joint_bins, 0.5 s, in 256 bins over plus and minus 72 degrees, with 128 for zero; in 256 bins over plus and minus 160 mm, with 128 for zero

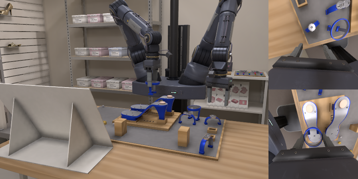R joints -16 39 26 105 -37 60 -25, 384 2 965, 0 -1 -100, 100 -3 0, 62. L joints 14 20 -6 124 -31 33 -16, 342 317 885, 0 0 -100, -38 -92 0, 74. Torso joints 530. Base. Camera 1524 409 1199, -89 -40 -22, -40 91 -2

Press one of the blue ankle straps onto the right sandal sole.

113 140 130 111 130 137 135 122 128 128 128 128 128 128 128 171 128 128 128 128
